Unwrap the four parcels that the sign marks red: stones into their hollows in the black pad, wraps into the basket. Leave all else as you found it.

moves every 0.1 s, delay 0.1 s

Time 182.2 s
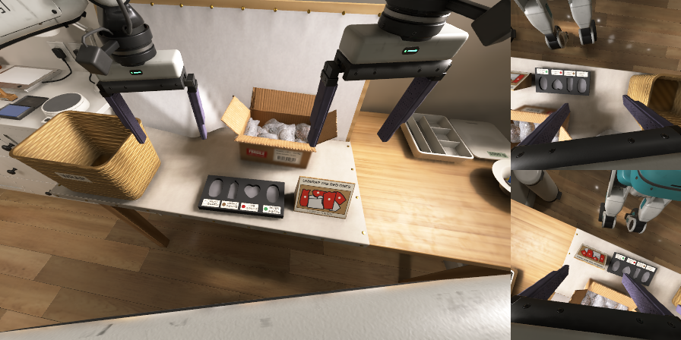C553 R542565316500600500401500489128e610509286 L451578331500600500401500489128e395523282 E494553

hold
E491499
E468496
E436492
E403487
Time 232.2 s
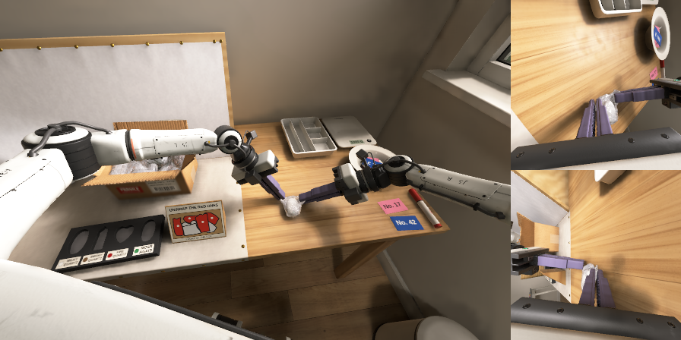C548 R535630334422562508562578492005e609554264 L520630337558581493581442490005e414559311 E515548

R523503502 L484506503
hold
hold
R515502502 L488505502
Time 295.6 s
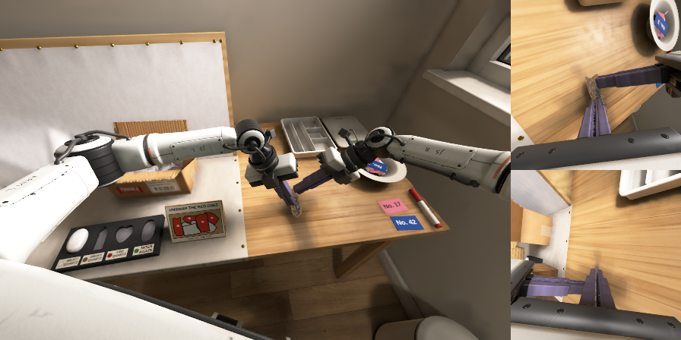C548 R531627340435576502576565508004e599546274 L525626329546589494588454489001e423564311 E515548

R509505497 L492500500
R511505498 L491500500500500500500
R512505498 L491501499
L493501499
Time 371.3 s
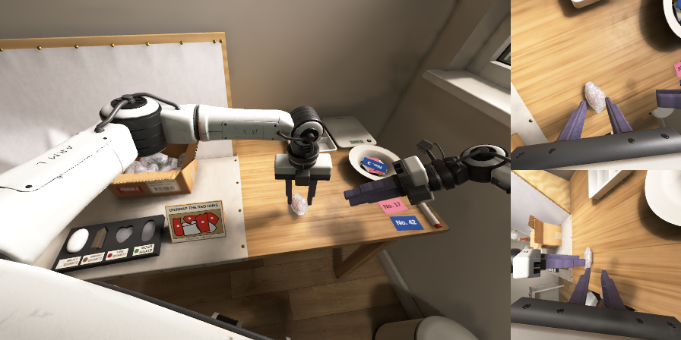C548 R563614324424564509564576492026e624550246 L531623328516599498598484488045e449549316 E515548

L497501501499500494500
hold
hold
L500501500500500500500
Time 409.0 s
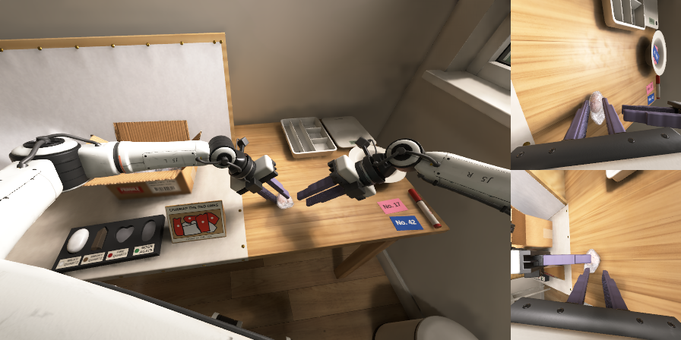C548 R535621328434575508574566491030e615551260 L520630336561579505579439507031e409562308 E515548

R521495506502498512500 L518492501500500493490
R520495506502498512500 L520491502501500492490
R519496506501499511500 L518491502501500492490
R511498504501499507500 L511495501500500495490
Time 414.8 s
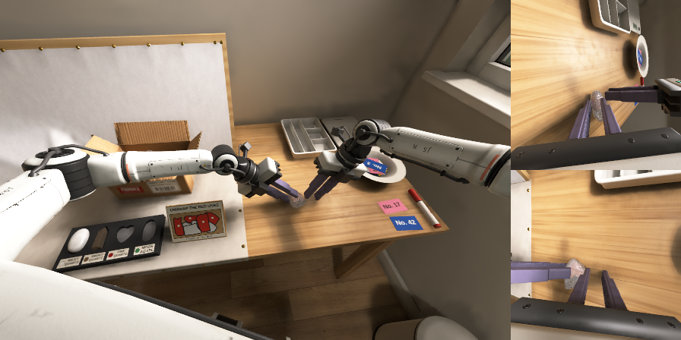C548 R544633339468595498594532508028e597546276 L528629337573568507568427506023e411568306 E515548

R513475498500501511500 L501493497499500501500
R510471495500501515500 L503487497
R507478492500502519500 L507482497500501497500e498493502
R504485491500503521500 L509482495500502494500e496496500
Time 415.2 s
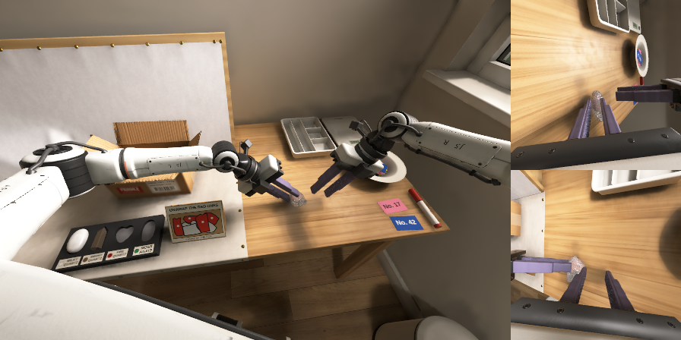C548 R549624337455589497589546507044e605546270 L528626335571570506569428507022e411566306 E515548

R502488489500503522500 L509483492500503491500
R503488489500503523500 L509484491500504489500
R504489488500503523500 L510484490500505488500
R504488488500503522500 L511484490500505489500
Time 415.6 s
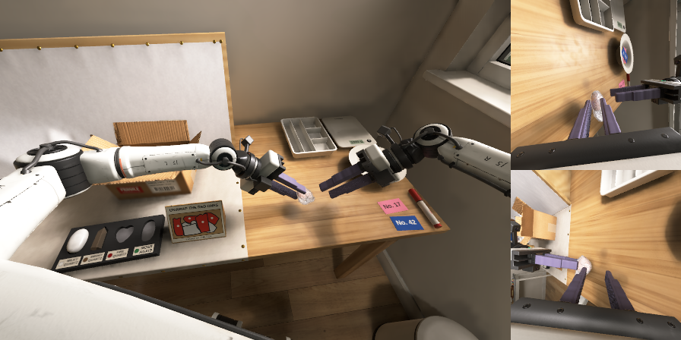C548 R551617332428569500569572503044e613553260 L532618332580561503560420504022e409566305 E515548

R505487489500503522500 L511484490500504489500
R505487489500504522500 L511484489499504488490
R505488488500504522500 L510485489499504488500
R505487489500503522500 L509485490500504489500
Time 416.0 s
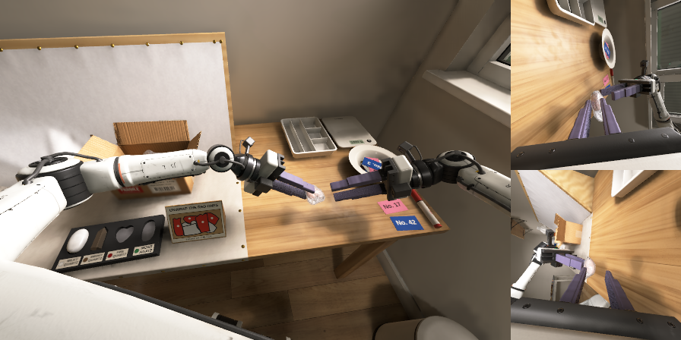C548 R553612327409541504541591500044e616562252 L537611328589546497546411500022e408571302 E515548

R506489490500502520500 L509486491500504490500
R505491492500502516500 L507488492500503492500
R503495495500501509500 L503494496500502495500
L501498498
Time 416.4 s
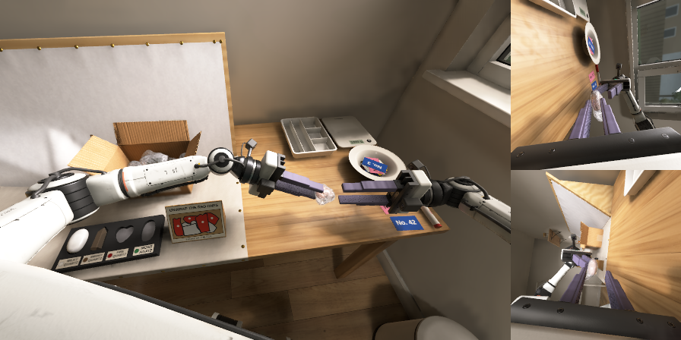C548 R556606323401513508513599499044e616570248 L541605324594533492533406498021e409578299 E515548

R499500500
R499500500500500500500
hold
R499501500500500500496
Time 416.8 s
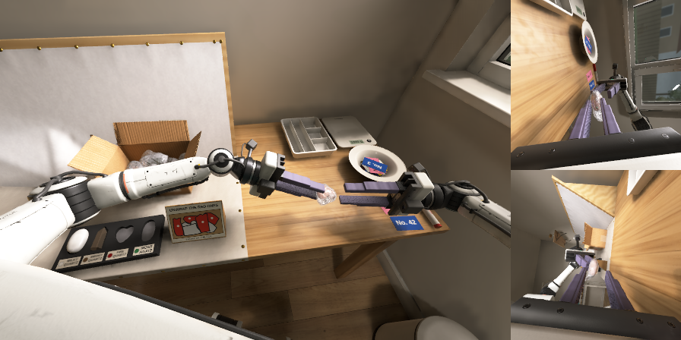C548 R556606322401510509510599499044e616571247 L541605323595531491531405498021e409579298 E515548

R490498501
R480496502
R480497502
R485500502e500498502
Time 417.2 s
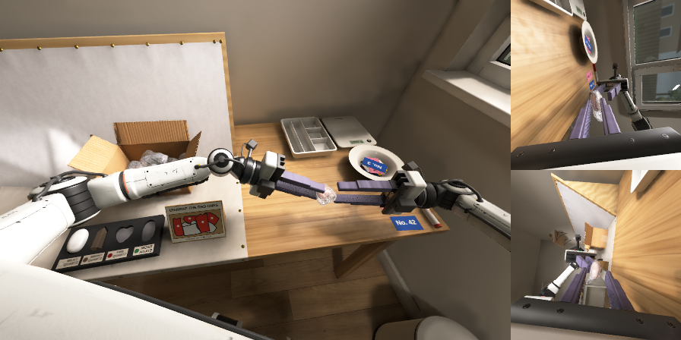C548 R550605323401510508510599499040e616571247 L541605323595531491531405498021e409579298 E515548

R488501501
R489501501
R493501501
hold
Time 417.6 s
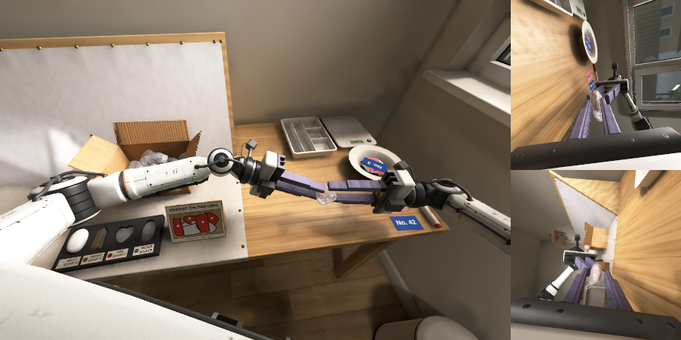C548 R545605323401510508510599499040e615570248 L541605323595531491531405498021e409579298 E515548

R500500500
R500500500500500500460
R500500500
hold
hold
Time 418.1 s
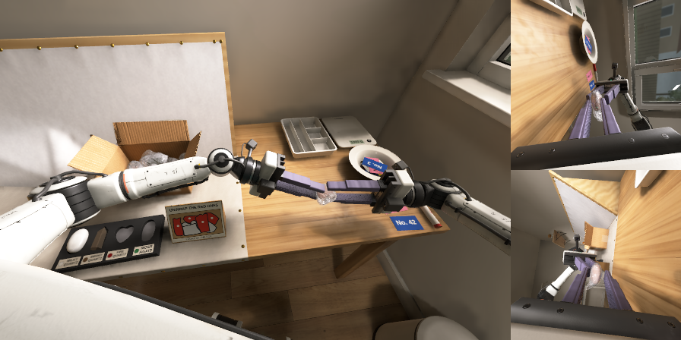C548 R545605323401510509510599499030e615571248 L541605323595531491531405498021e409579298 E515548

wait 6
R502500500 L498500501
R504500500 L495501501
R506500500 L493501501
R508500500 L491502502
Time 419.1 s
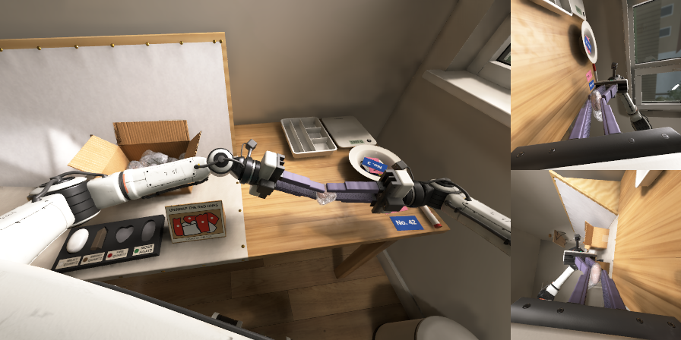C548 R545605323401510508510600499027e615571248 L541604323595531491531405498021e409579298 E515548

R511501500 L490503502
R513501500 L488503503
hold
L490503504500499502491
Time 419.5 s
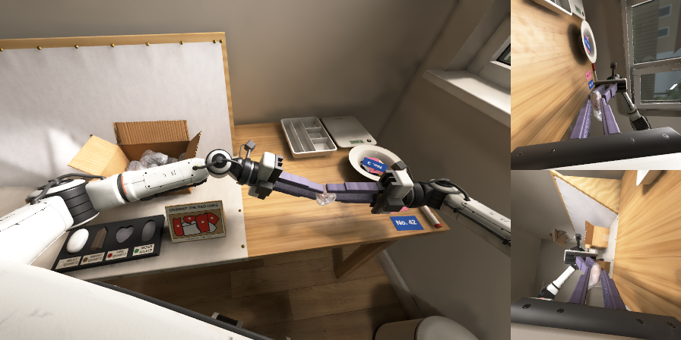C548 R545605323401509507509600500027e615571248 L540604323595530491530405498018e408580297 E515548

L498500500500500501488
hold
hold
R500500500
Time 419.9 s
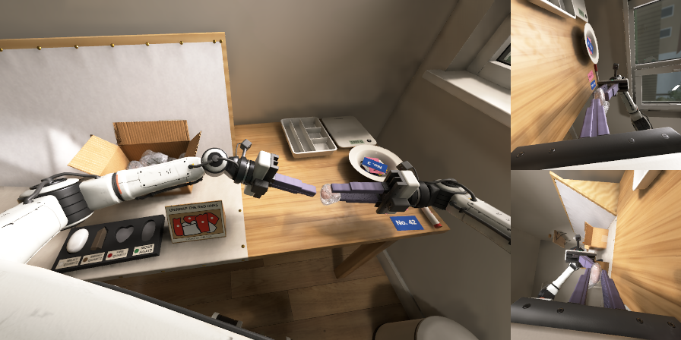C548 R548605323401510509510599499026e616570248 L537605324595532491531405498000e406579297 E515548

L499499497500500500530
L498498490
L497498483
L497497481501500499500
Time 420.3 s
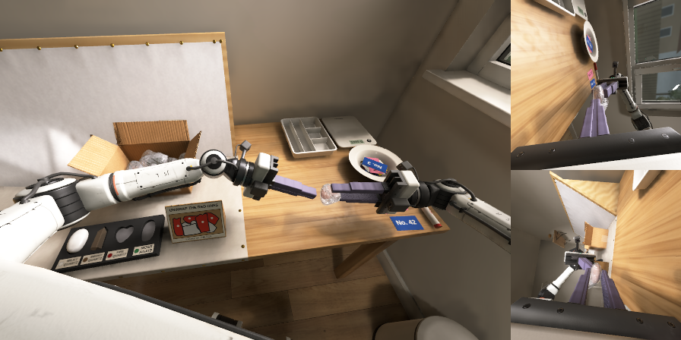C548 R548605323401510509510599499026e615570248 L537604321594532491532405498000e405578297 E515548

L498497484
L499499491
hold
hold
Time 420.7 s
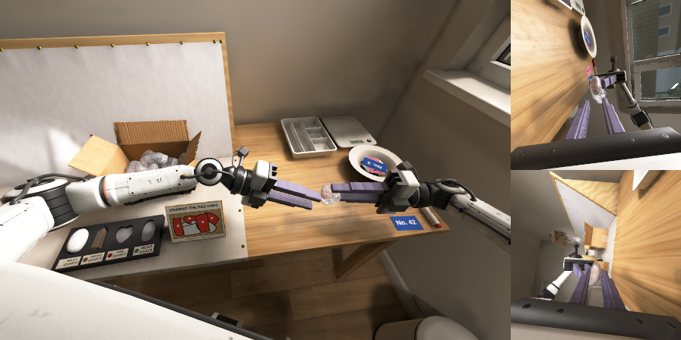C548 R548605323401510509510599499026e615570248 L536604315595531492531405497030e402577295 E515548

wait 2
L507500499
L514501498
L517501497
L515501497500500500470
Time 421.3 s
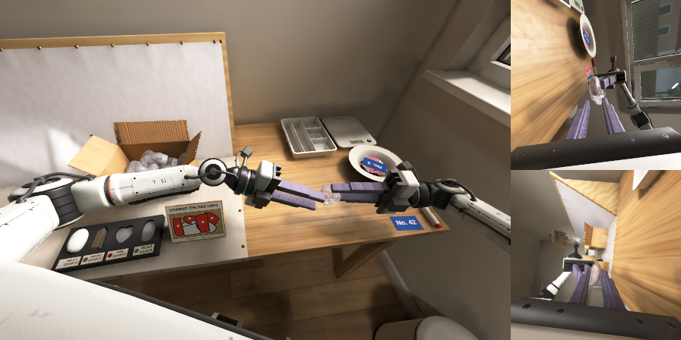C548 R548605323401510509510599499026e616570248 L539604315595531491531405497030e404577297 E515548

L509501498
L504501499
L501501500
L501500500
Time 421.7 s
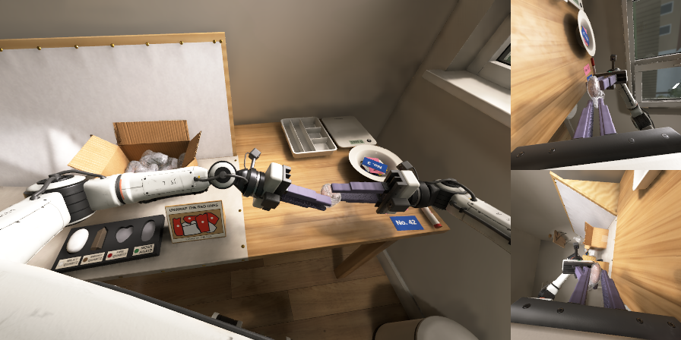C548 R548605323401510509510600499026e615570248 L544605314595531491531405497005e408578298 E515548

L501501500
L501501500
L500501500
hold
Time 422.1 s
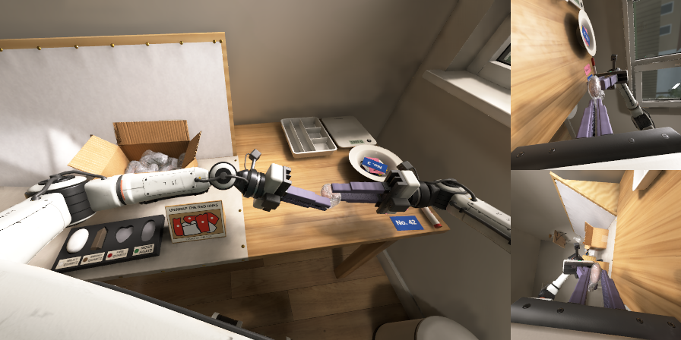C548 R548605323401510509510600499026e615570248 L544605314595531491531405497005e408578298 E515548

hold
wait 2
R499499500 L499501501
L497503501
R500498500 L496505502
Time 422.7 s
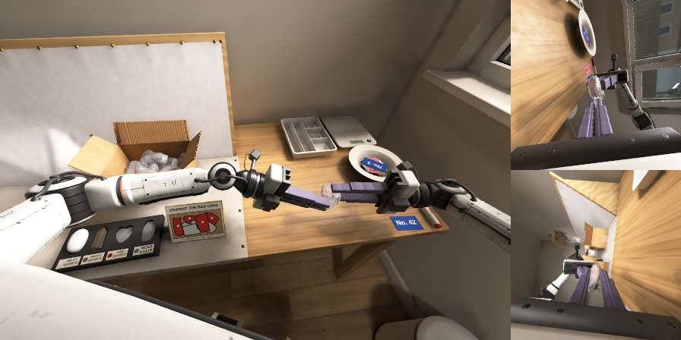C548 R548605323401510509510599499026e615570248 L543605314595531491531405497005e408578298 E515548

L496506502
R500497500 L496507501
L495507502
R501497500
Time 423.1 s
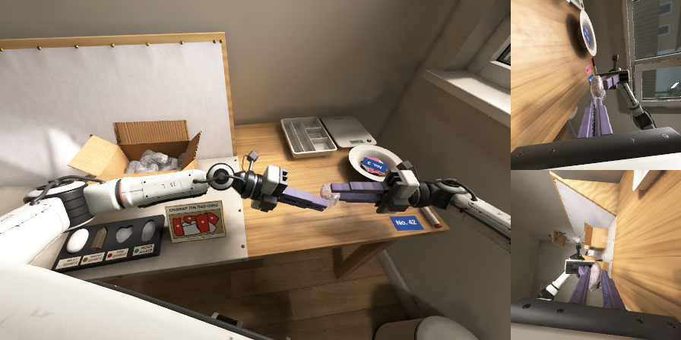C548 R548605323401511509511599499025e616570247 L542607314595530491530405497005e407580296 E515548

hold
L498504500
hold
R501497500
R502495500 L497505501
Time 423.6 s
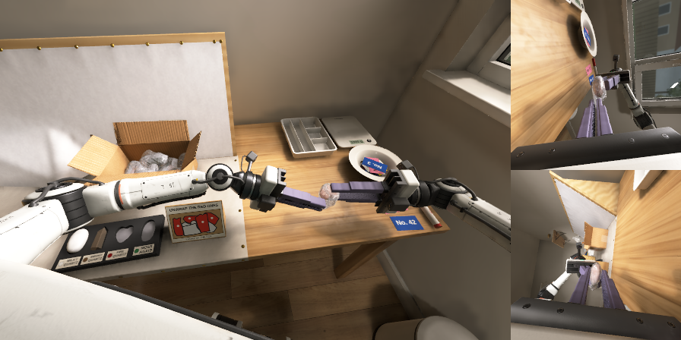C548 R547605323401511509511599499025e616570247 L542607315595530491530405497005e407580296 E515548

R503493500 L496507502
R503492500 L495508502
R503490500 L495509502
R503489501 L494510502
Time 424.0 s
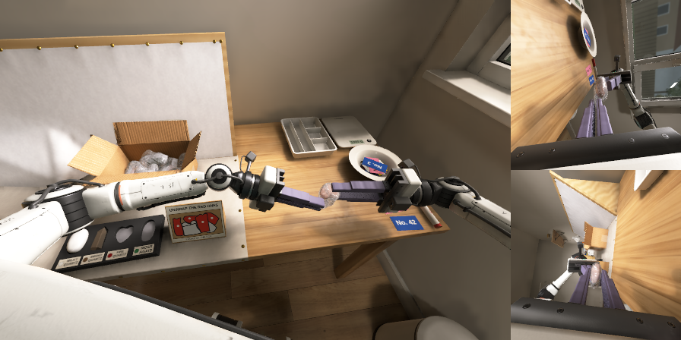C548 R548604323401512509512599499025e617569247 L541607315595529491529404496005e407581295 E515548

R503489501 L494511501
R503490501 L494511501
hold
hold
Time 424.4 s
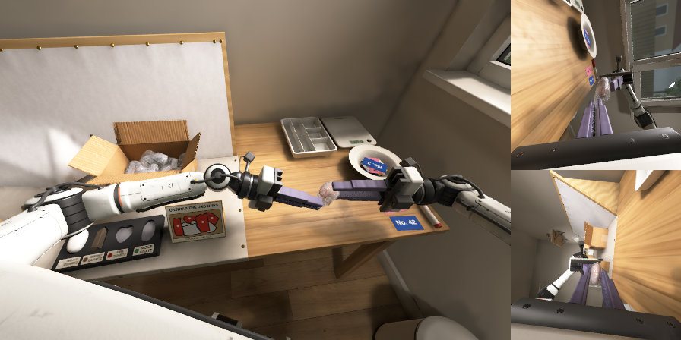C548 R548602323401513508513599499025e617568246 L540608316596528492528404496005e406582294 E515548

hold
R503494501 L497506498
R503497501 L498503497
R503499501 L499500497
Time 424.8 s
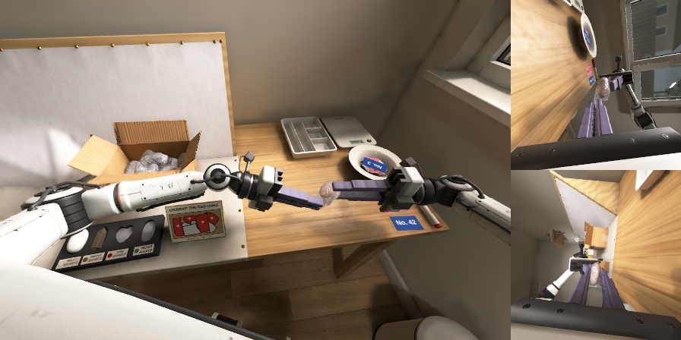C548 R548602323401512508512599499025e617568246 L540607316595529492528404496005e406582294 E515548

R503501501 L500498497
R502503501 L501495497
R501505500500501500510 L501494497
L501495498
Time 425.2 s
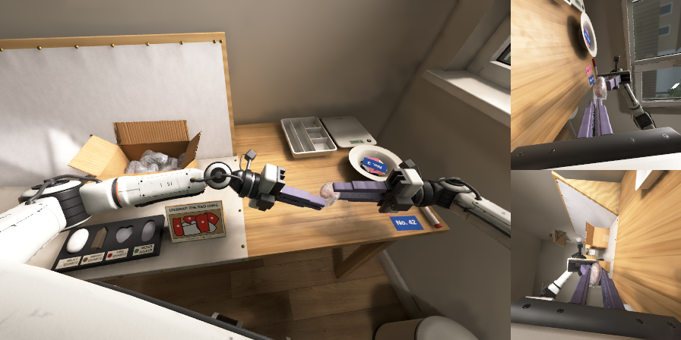C548 R548603323401510508510600499024e616570247 L541606315595531492531405497005e406579296 E515548

hold
hold
hold
R500500500
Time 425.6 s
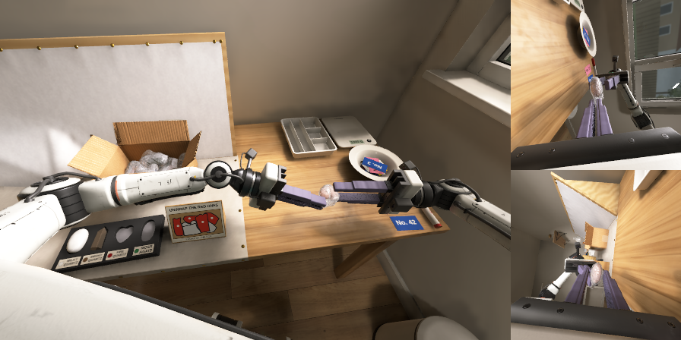C548 R549604323401510509510599499034e616570246 L541605314595531491531405497005e406578297 E515548

R499500500
R496500500
R492501499
R490501498
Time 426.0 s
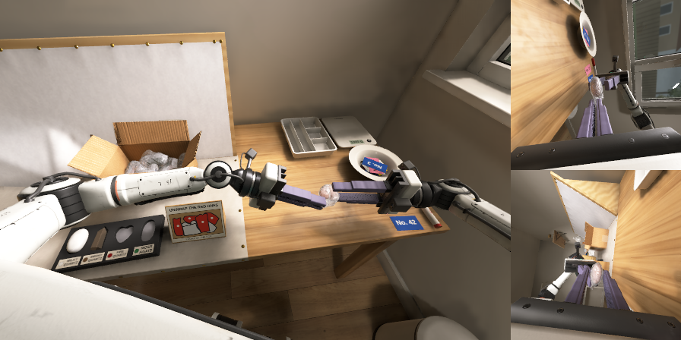C548 R547604323401511509511599499034e617570246 L541605315595531491531405497005e406578297 E515548

R490501498
R492501499
R494501499
hold
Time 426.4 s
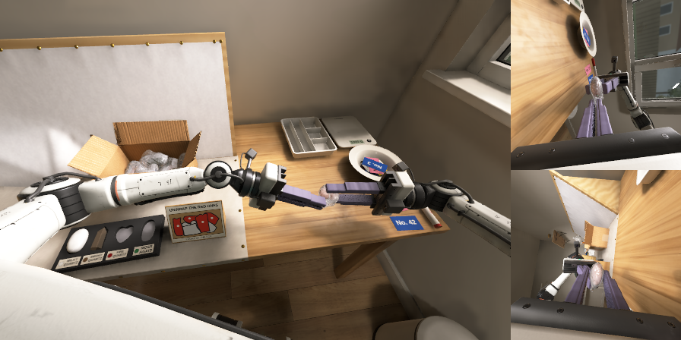C548 R544605322401510509510599499034e616571246 L541605315595531491531405497005e406578297 E515548

hold
R500500500500500500466
hold
hold
hold
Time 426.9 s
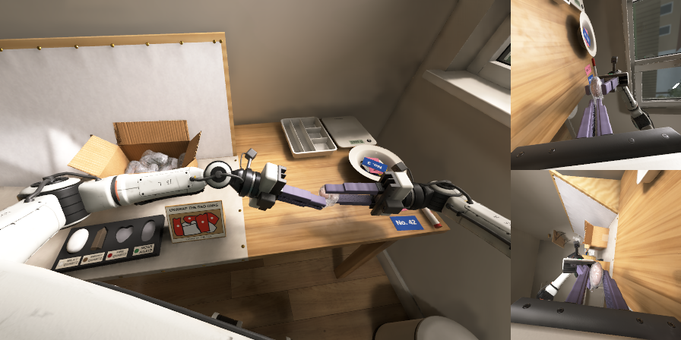C548 R543605322401511509510599499028e616571246 L541605315595531491531405497005e406578297 E515548

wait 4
R501496500 L499502501
R501493500 L498505501
R501491500 L497507501
R502489500 L496508502
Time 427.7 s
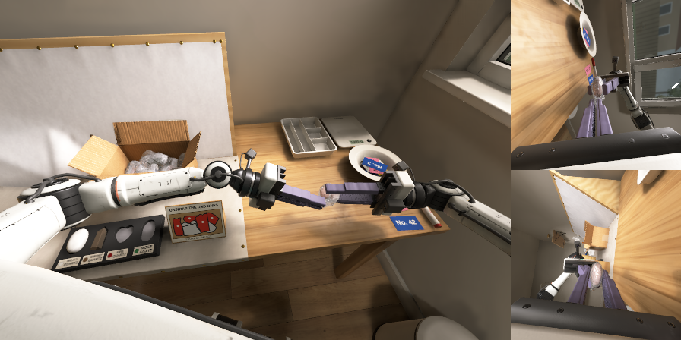C548 R543604322401511509511599499028e617570245 L541605315595530491530405497005e406579297 E515548

R502488500 L496510501
R502487500 L495512501
R503485501 L494514501
R503484501 L494516501
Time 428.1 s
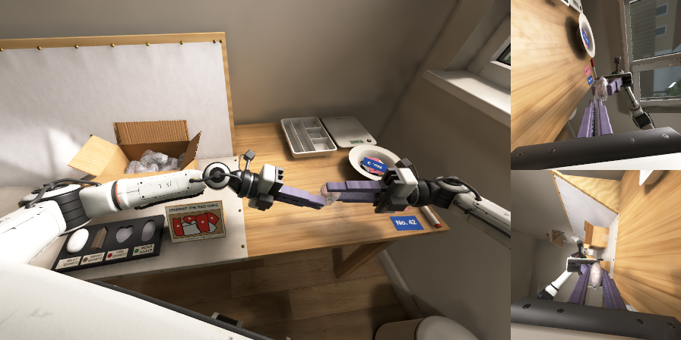C548 R544602321401513509513599499028e618568245 L540606315596528492528404496005e406581295 E515548

L494517500
hold
hold
R503487503
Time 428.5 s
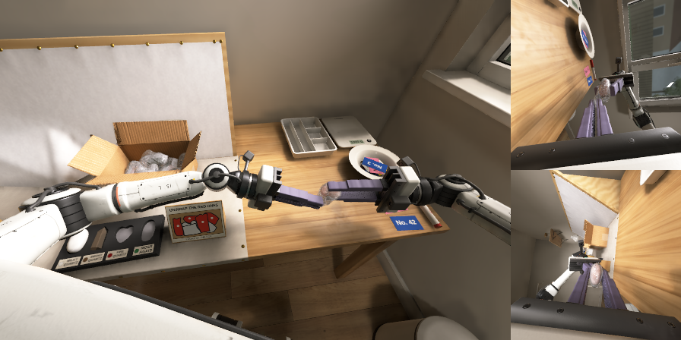C548 R544601321401514508514599499028e619568244 L540606316596527492527404496005e406582294 E515548

hold
hold
hold
R503485503 L494516500
R503483503 L494517501
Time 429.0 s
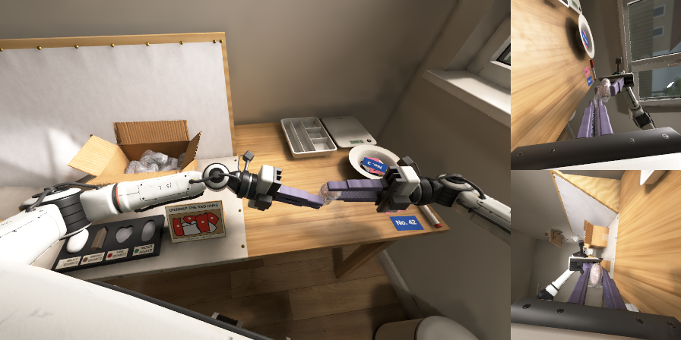C548 R544601321401514508514599499028e619568244 L540606316596527492527404496005e406582294 E515548

R503481503 L494518501
R503480503 L494519500
R503479502 L493520500
R503479502 L493522500
